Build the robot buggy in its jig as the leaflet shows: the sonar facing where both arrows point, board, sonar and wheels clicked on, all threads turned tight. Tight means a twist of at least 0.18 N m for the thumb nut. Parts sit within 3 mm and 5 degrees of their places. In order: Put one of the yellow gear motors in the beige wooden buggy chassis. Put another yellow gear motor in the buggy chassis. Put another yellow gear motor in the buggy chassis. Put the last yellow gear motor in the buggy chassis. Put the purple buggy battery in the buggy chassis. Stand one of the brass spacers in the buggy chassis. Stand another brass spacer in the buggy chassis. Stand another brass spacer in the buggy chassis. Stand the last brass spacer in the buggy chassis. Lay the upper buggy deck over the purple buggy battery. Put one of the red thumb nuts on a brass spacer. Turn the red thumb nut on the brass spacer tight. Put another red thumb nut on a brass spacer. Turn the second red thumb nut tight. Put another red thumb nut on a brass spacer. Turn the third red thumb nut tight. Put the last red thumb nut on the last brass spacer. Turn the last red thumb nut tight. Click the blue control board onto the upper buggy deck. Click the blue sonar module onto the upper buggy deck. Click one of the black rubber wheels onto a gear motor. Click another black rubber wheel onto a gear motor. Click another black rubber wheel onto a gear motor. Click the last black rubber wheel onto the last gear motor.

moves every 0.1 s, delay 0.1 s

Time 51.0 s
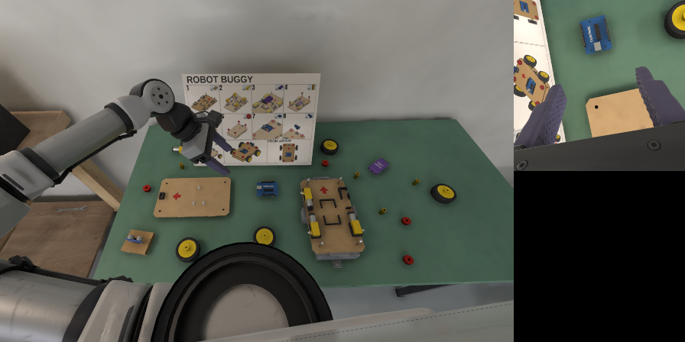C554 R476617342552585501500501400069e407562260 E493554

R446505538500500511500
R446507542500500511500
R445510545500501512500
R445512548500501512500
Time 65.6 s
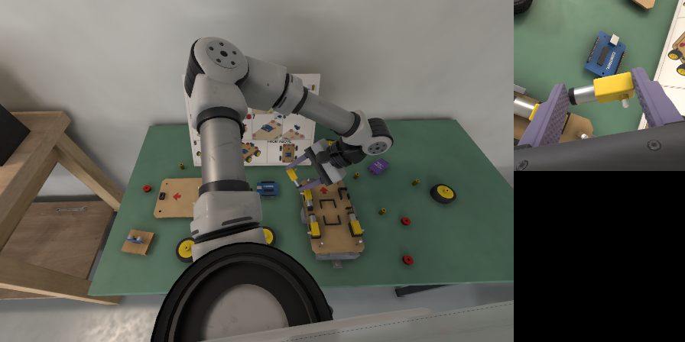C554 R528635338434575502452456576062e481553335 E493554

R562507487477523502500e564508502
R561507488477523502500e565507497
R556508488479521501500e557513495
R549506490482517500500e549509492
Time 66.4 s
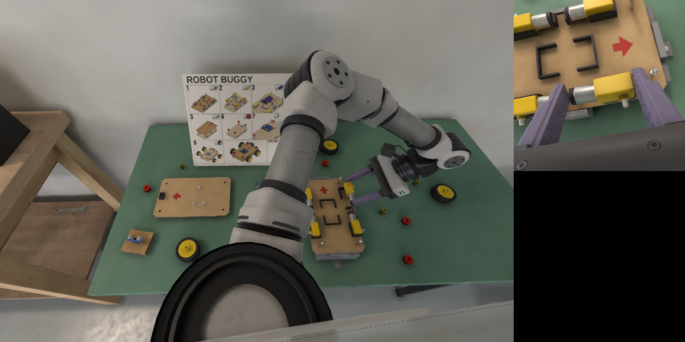C554 R565639330432573498496500600062e524557333 E493554

hold
hold
R499501500
R498503500
R496506501
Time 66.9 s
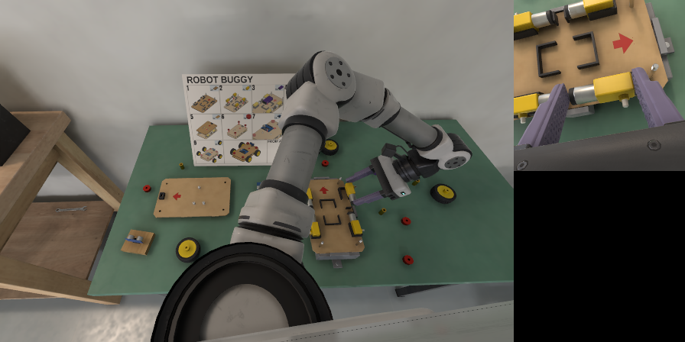C554 R566639330432573497496501600062e525557332 E493554

R495507501
R495506501
R496504501
R497502501
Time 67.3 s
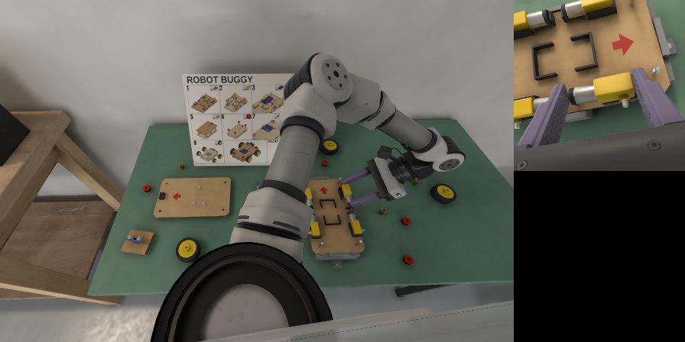C554 R564642330432573497496500600062e524558333 E493554

R498502501
hold
hold
R499500500500500501500
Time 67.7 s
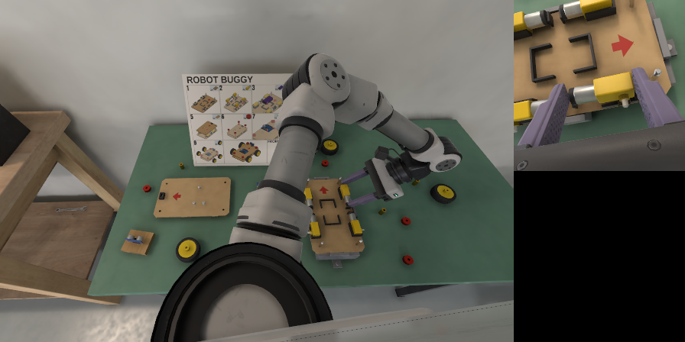C554 R563643330432573497496501600062e523559333 E493554

R500501500500500503500
R500502500500500505500
R501503500500500507500
R501504500500500508500
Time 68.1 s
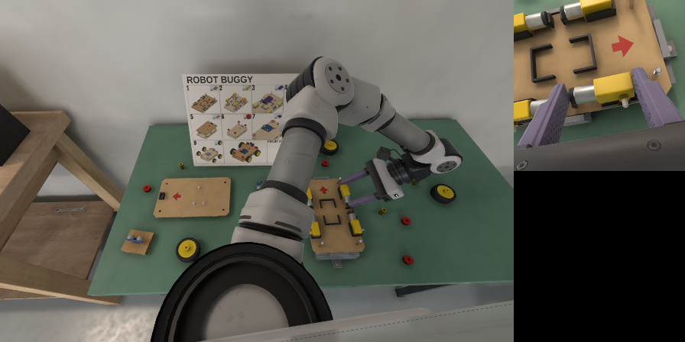C554 R564643330429570497496500600062e525560333 E493554

R501505500500500509500
R501505500499500509500
R501504500499500508500e519506493
R501502501500500506500e515500493
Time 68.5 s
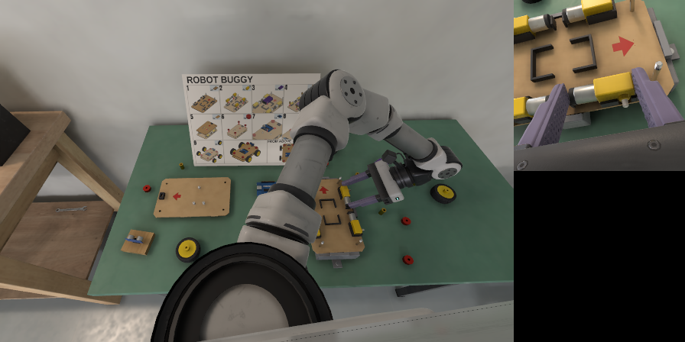C554 R564645330421561496496501600062e531564331 E493554

Re512496494
R501500500500500501500
hold
hold
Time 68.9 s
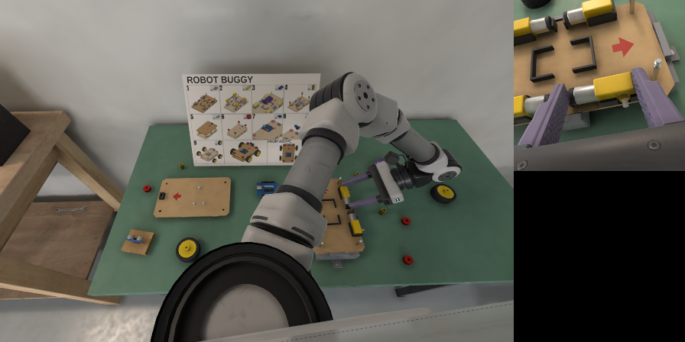C554 R565645330418557496496501600062e536564329 E493554

R500500500
hold
R500500500500500500510
R500500500500500500507
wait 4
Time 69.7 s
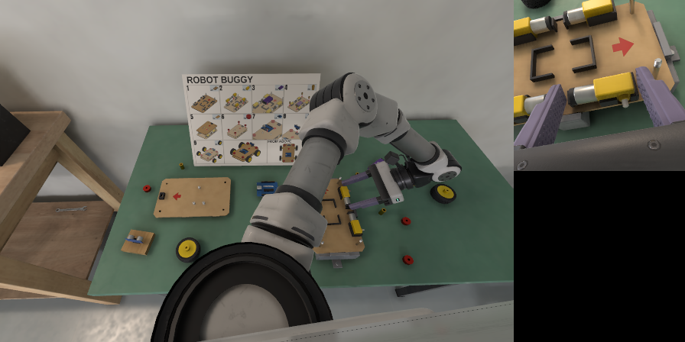C554 R565645330418557496496501600069e536564329 E493554

R501498500
R502494500
R504485501
R506476501
R510472503502499498500
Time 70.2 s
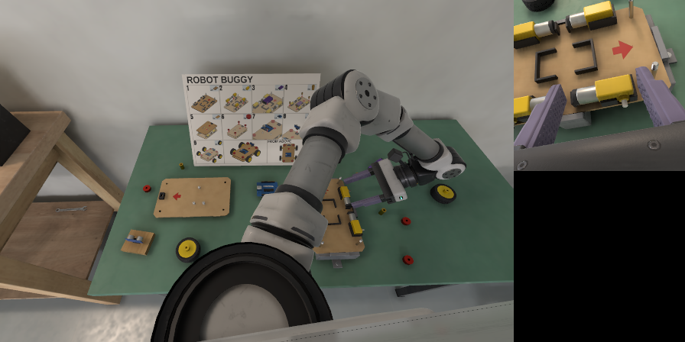C554 R566641330418557496496501600069e536563329 E493554

R514474507503498495500
R519480515506496490500
R524488523509493484500e494483498
R529495529511490478500
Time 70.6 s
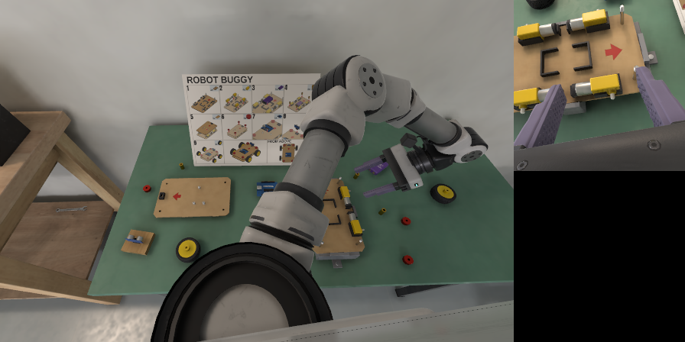C554 R572632334424565497492496600069e535556328 E493554

R533500532511489475500
R535505534511487474500
R536508535510486473500
R537512536509485473500
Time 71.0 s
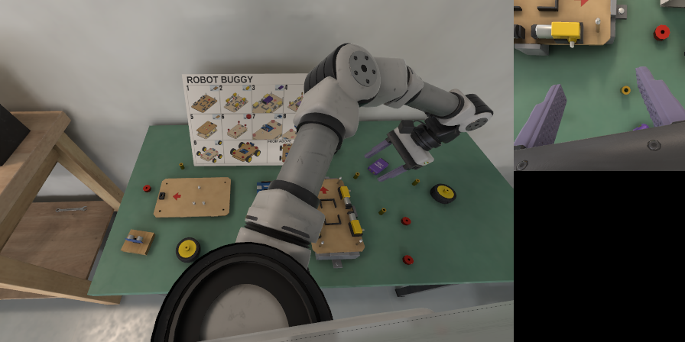C554 R585632347450587497472487595069e531553329 E493554

R537516536507485473500
R535519533505485474500
R531519530504486477500
R524517522503489481500
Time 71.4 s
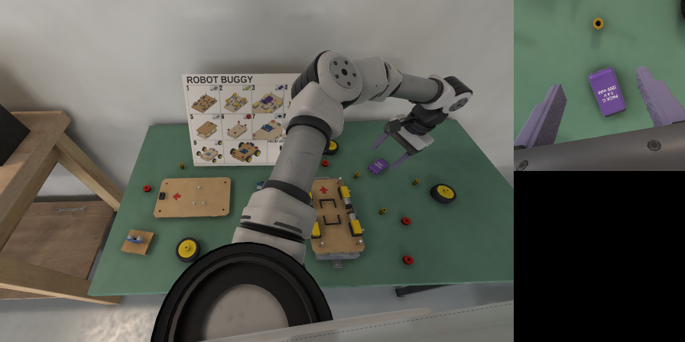C554 R599638361484599499449493585069e527557332 E493554

R517513515502493487500
R509508508501496493500
R505503503
R501501500500500499500
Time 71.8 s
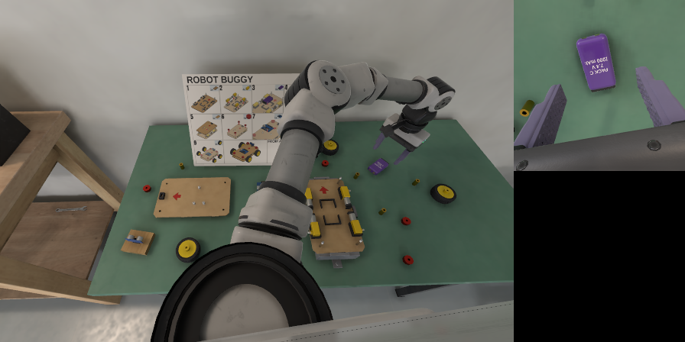C554 R605643366499600500440499580069e524561333 E493554

hold
hold
R500505500500500500479
R501511500
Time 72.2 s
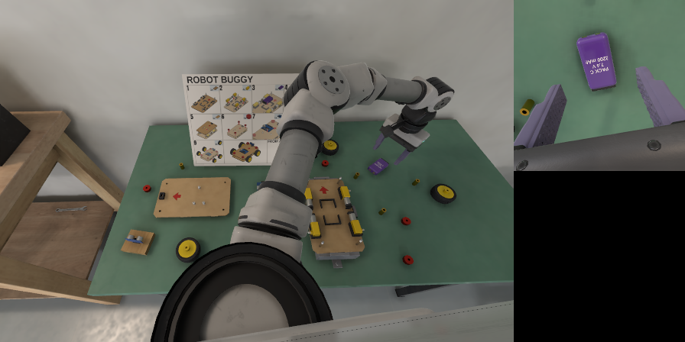C554 R605643366500600500440500580069e524562334 E493554

R501521499
R501527499
R500529499
R500526500
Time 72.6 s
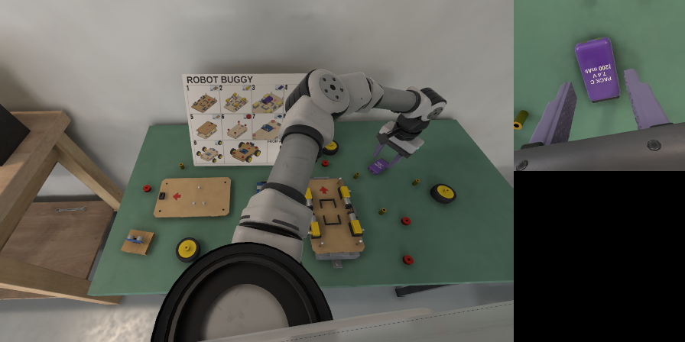C554 R605651366500600500440500580048e525565334 E493554

R500519500500501499500
R500512500
hold
hold
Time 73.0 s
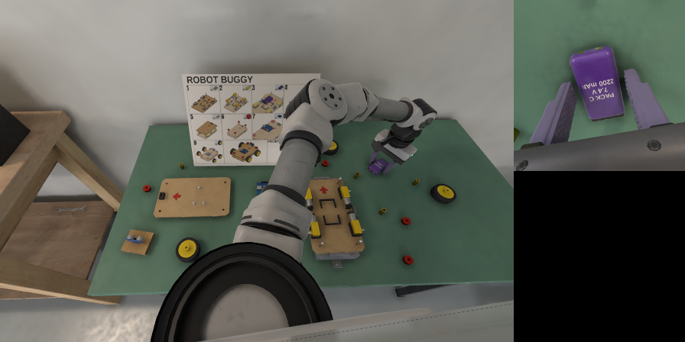C554 R605658366500600500441500581048e526570334 E493554

R500500500
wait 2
R500500500500500500460
R500500500500500500460
R500500500500500500460
hold
R500500500500500500460
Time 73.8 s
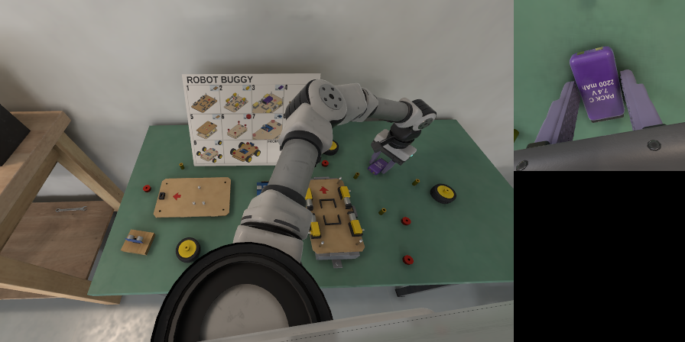C554 R605658366500600500441500581038e526570334 E493554

hold
R500498500
R500493500
R499485499
R497476498501502500500
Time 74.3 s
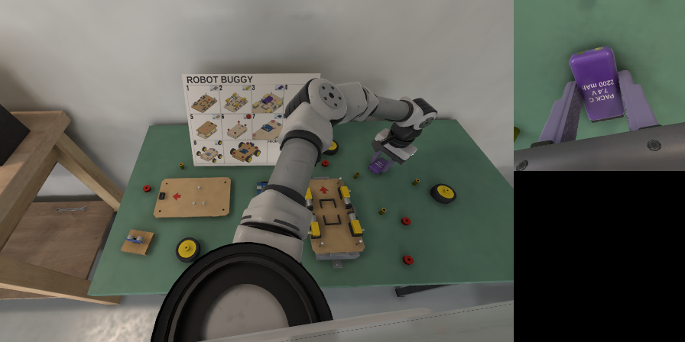C554 R605657366500600500441500581037e526570334 E493554

R492471493501509501500
R485471487501517502500
R476475480500527504500e476471501
R468477473500536505500e470470501
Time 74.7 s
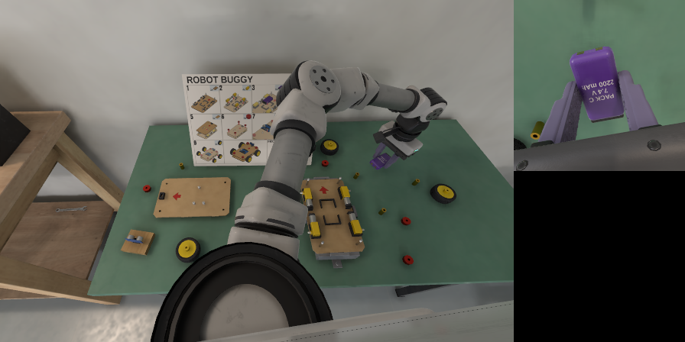C554 R601646362499600502454498589037e521562335 E493554

R462480467500543506500
R459483464500546506500
R457487464499547507500e461488501
R457490464498547508500e462495501
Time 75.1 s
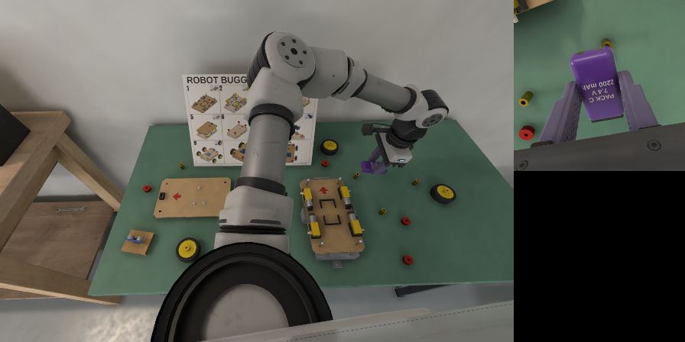C554 R586639350494600505512496599037e508551335 E493554

R457495464497547508500e464501501
R458499464497548509500e466507502
R458503463496547509500e470507501
R458506464495547509500e473503499
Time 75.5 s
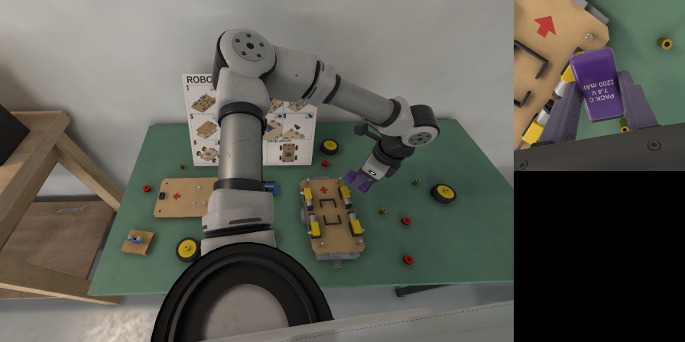C554 R569636336487599509570502572037e493550335 E493554

R460509466495544509500
R465511470495539509500
R473510477496529507500
R482507485497519505500
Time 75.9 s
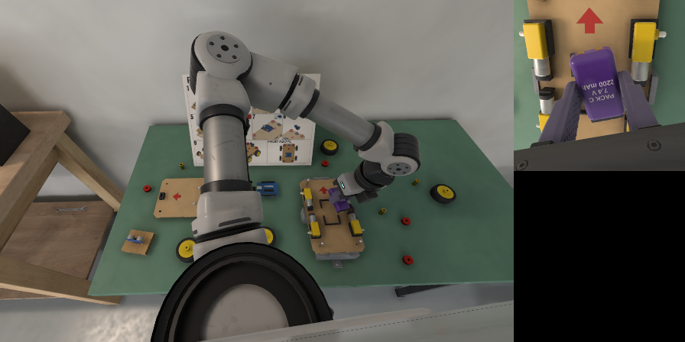C554 R554640323482598512596515522037e483551335 E493554

R490504492498511503500
R496502496
R499501499500501500500
hold
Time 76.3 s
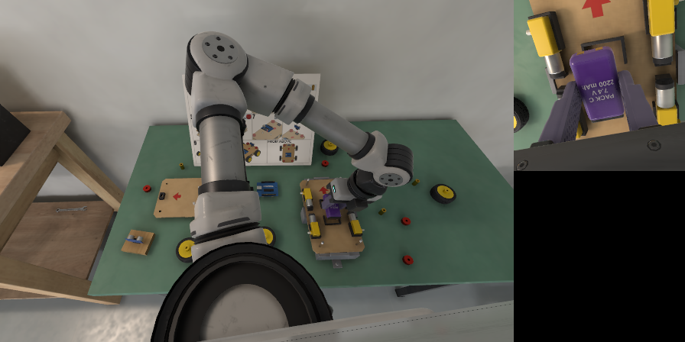C554 R550642320480597512598519508037e482551334 E493554

hold
R500502500
R501505500
R501507500
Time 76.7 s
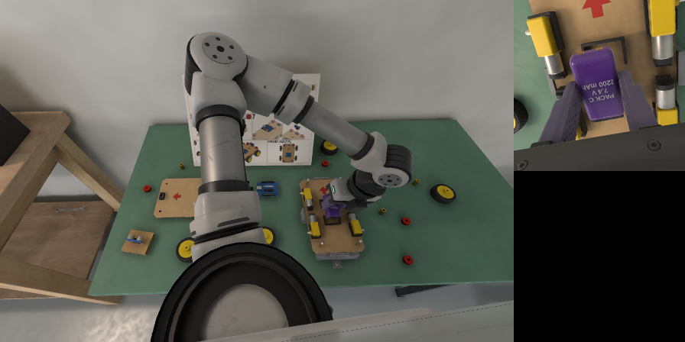C554 R550643320480597512598519508037e481551334 E493554

R502508499
R503506498
R504504497
R503501498
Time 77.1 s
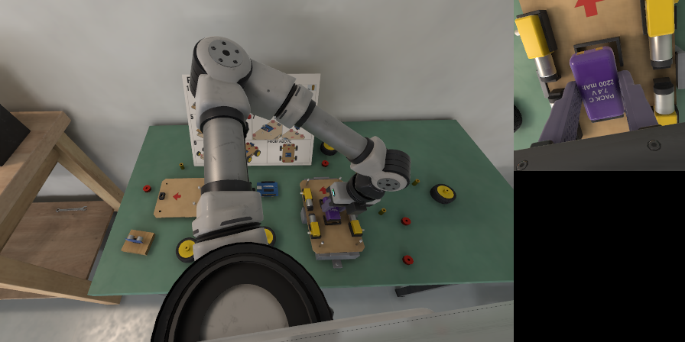C554 R551645319481597512598519508037e483553335 E493554

R502500498
hold
hold
R500500499499500499500
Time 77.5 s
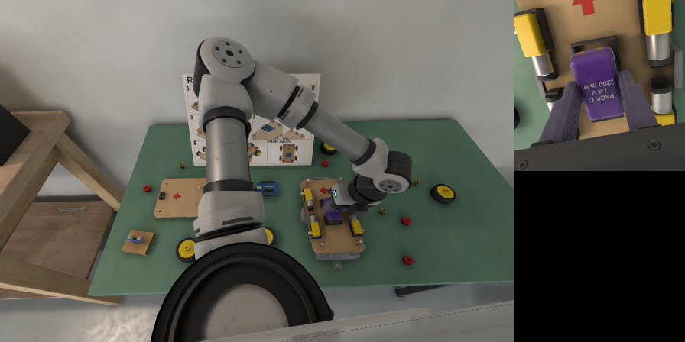C554 R552646319480597513598519508037e484553335 E493554

R500501499498501498500
R500503499497501496500
R500504500495500494500
R499505500494500492500
